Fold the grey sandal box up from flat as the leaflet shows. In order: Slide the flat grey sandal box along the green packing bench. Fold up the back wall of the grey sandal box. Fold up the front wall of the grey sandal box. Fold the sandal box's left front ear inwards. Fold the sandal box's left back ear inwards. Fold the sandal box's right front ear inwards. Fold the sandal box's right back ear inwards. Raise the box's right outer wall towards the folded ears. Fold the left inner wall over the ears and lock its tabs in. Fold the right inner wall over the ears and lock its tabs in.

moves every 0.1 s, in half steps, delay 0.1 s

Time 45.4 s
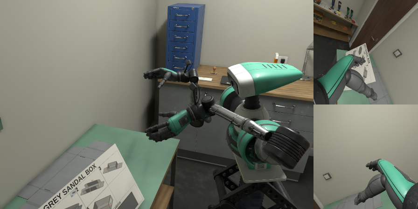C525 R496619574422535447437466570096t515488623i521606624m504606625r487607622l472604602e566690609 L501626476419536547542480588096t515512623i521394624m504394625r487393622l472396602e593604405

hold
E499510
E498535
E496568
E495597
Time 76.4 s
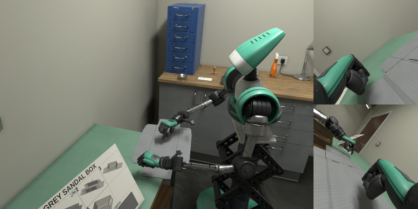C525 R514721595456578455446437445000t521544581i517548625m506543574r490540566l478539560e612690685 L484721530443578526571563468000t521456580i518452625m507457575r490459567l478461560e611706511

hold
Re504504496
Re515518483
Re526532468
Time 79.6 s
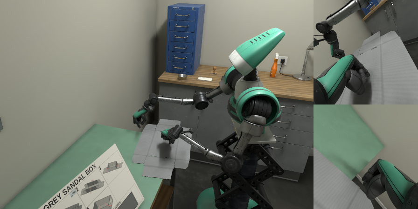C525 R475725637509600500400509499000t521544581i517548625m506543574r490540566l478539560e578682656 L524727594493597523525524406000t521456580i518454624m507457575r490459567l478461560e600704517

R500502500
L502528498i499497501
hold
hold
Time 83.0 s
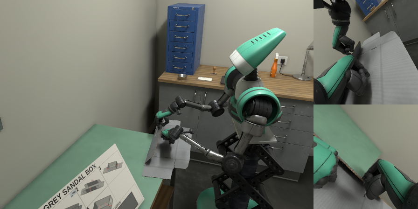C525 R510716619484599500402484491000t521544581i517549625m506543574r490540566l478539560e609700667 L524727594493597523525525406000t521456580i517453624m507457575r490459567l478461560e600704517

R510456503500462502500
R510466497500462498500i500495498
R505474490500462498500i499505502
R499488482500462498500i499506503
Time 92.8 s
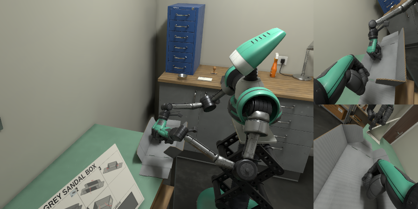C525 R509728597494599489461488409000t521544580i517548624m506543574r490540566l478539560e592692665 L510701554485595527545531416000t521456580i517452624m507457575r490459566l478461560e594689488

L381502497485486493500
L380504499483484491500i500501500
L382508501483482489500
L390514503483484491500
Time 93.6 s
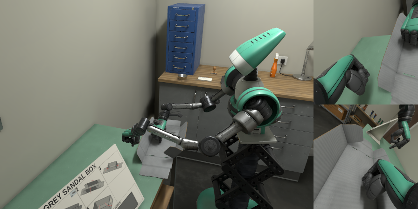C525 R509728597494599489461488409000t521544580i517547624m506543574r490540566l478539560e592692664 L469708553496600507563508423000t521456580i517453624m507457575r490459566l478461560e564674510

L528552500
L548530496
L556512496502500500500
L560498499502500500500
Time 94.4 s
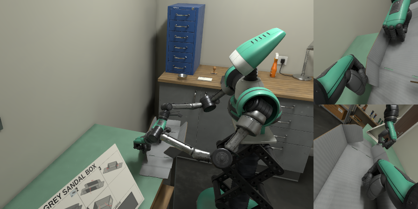C525 R509728597494599489461488409000t521544580i517548624m506543574r490540566l478539560e592692664 L488715553493599507564510424000t521456580i517452625m507457575r490459566l478461560e581687498

L532488550504502502500
Ri499504501 L513488557504502502500i500499500
Ri499504501 L497488560502500502500
Ri499505501 L481492560
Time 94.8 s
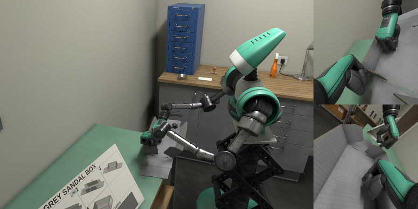C525 R509728597494599489461488409000t521544580i517548625m506543574r490540566l478539560e592692665 L494712564491599511563514424000t521456580i518454624m507457575r490459566l478461560e581689501

L472500558i499497501
Ri499505501 L464506553
R506518506i499505501 L465506539
R507478508i499506501 L482484497i499496501
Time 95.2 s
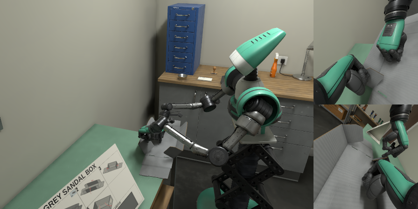C525 R509728597494599489461488409000t521544580i517549625m506543574r490540566l478539560e592692665 L488712575491599510563514424000t521456580i517454624m507457575r490459566l478461560e575687510

R509436513502502498500 L497460458i499496501
R512408531498510502500i500501500 L502446444502502502500i499496501
R522416554496516502500i500499500 L505450456502506502500i499497501
R530430576494520502500i500498500 L523468486502516500500i500498501
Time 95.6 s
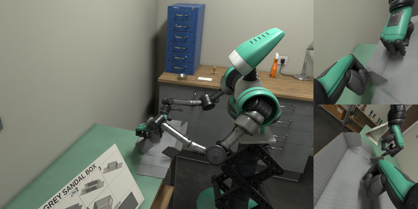C525 R511715602494599490457488411000t521544581i517549625m506543574r490540566l478539560e594690672 L486704568490599511562515423000t521456580i517453624m507457575r490459566l478461560e575684504

R535442588494522502500 L543486515502526500500i500499500
R543458591492520503500 L563498537504532502500
R551472590492516505500 L572506549504534504500
R561486589492512505500 L571518559506532504500
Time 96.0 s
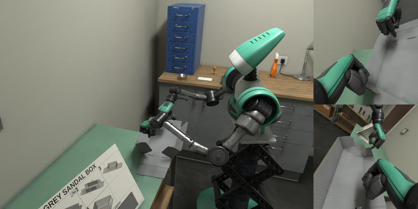C525 R519704620489598485444482419000t521544581i517548624m506543574r490540566l478539560e609688686 L496701572491598515546517413000t521456580i517452624m507457575r490459566l478461560e578686502

R567496589492510505500e609482554 L561528567506528502500
R571502589492510505500e618478543 L550538572506524500500
R575508584492510505500e625476530 L540548571504520500500
R580516572491510507500e631484506 L528562552504514502500
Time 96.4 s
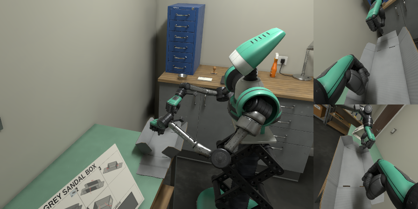C525 R533703639484597481439475425000t521544581i517548624m506543574r490540566l478539560e633684695 L509707587493598520528521407000t521456580i517452624m507457575r490459566l478461560e580691507

R589522557491508509500e638498475 L516570531502508502500
R596528549491510509500 L507576513502504500500
R591530541491510509500 L502574504
R558522526494506504500 L502564500500500500500
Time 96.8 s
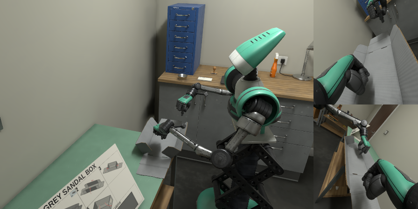C525 R552707651475594475436465432000t521544581i517548624m506543574r490540566l478539560e662684686 L512722593494597522523523405000t521456580i517452624m507457575r490459566l478461560e584694510

R521510510 L500546500
L498526500i499497501
Li499496502
hold
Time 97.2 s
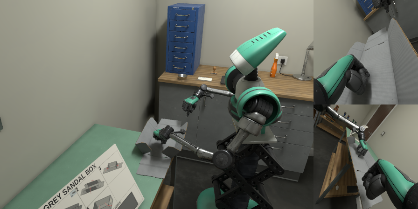C525 R557709653473593474435463434000t521544581i517548624m506543574r490540566l478539560e665684684 L512727594493597523523524406000t521456580i518454623m507457575r490459566l478461560e585695511

Li499496501
Li499497501
L500526496i499497501
R500524500494506504500 Li499495502
R506560500487512513500 Li499496501
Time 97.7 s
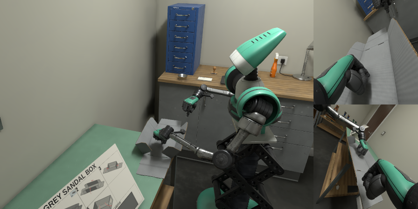C525 R557711653472592473435461435000t521544581i517548624m506543574r490540566l478539560e667684682 L512727594493597524523524406000t521456580i518455623m507457575r490459566l478461560e585695511

R507574489483516517500
R500562476485514517500
R487536465491510511500 Li499493502
R472508456 Li499496501
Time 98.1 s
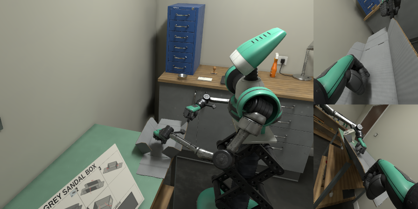C525 R557723647459585467434448446000t521544581i517548624m506543574r490540566l478539560e673690668 L512727593493597524523524406000t521456580i518454623m507457575r490459566l478461560e585695511

R461486463 Li499492503
R452474480502498498500i500501500 Li500498501
R447470490504498494500 Li500499501
R443470494506498494500i500502501 Li499497501
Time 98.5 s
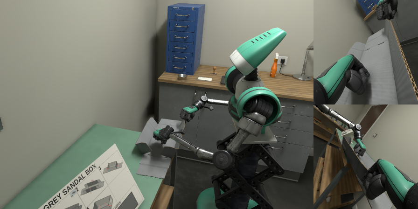C525 R550720642460586467434449445000t521544581i517547624m506543574r490540566l478539560e667692670 L512727593493597524523524406000t521456580i518453623m507457575r490459566l478461560e585695511

R443472488507498491500i499504502 Li500501500
R444474478507498491500i499502501 Li500499501
R453478466507498491500i499500500
R466482456507498491500i500499500 Li500502499
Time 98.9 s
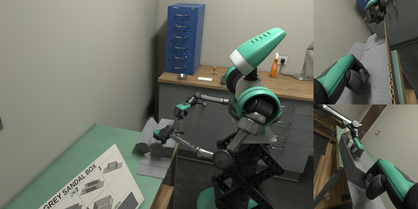C525 R538713638467590472432457441000t521544581i517547624m506543574r490540566l478539560e650695679 L512727594493597524523524406000t521456580i518455623m507457575r490459566l478461560e585695511

R484486447507496491500 Li500503499
R497488442507496491500i500502501e467514491 Li500502499
R509496441507498491500 Li500502499
R516504443507498491500 Li501504498
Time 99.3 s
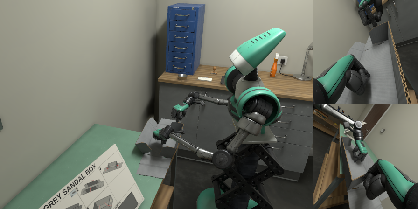C525 R537711626473593476431464437000t521544581i518547624m506543574r490540566l478539560e642697678 L512728594493597523523524406000t521457580i518456623m507457575r490459566l478461560e585695511

R522512446506498494500i499502501 Li500503498
R526520450504498496500i499503501 Li500502499
R523504480
R514470525496500502500 Li500501499
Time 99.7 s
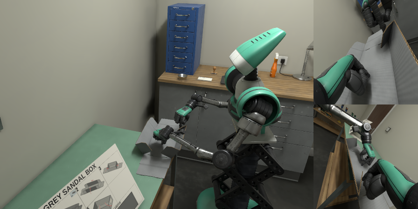C525 R543713617477595479430469435000t521544581i517549625m506543574r490540566l478539560e643699675 L512728594493597524523524406000t521457581i518456623m507457575r490459566l478461560e585695511

R512450553492502507500 Li500500499
R515450557492504507500e536478521
R492462553496504502500i500499500 Li500499500
R456476552502506498500i500498499
